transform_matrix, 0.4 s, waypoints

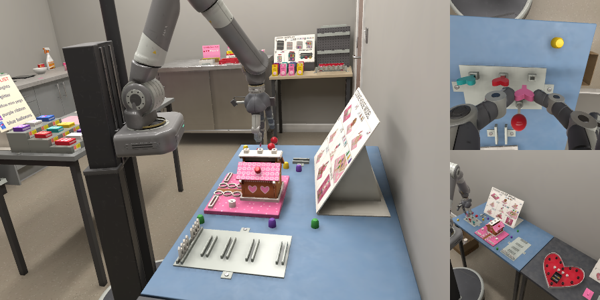R 457 122 86, 1 3 -100, 24 97 3, 24, tips 0 -26 176, 30 112 167, 0 21 178, -30 110 169. Base. Camera 411 -1261 546, -6 94 -34, 100 4 -9
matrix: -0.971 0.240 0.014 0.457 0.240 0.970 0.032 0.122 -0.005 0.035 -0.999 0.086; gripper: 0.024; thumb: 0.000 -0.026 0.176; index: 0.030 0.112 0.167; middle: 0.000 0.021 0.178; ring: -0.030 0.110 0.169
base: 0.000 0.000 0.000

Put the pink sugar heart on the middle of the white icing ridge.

matrix: -0.971 0.240 0.010 0.455 0.240 0.970 0.033 0.035 -0.002 0.034 -0.999 0.131; gripper: 0.009; thumb: 0.000 -0.015 0.172; index: 0.030 0.099 0.175; middle: 0.000 0.004 0.172; ring: -0.030 0.099 0.175
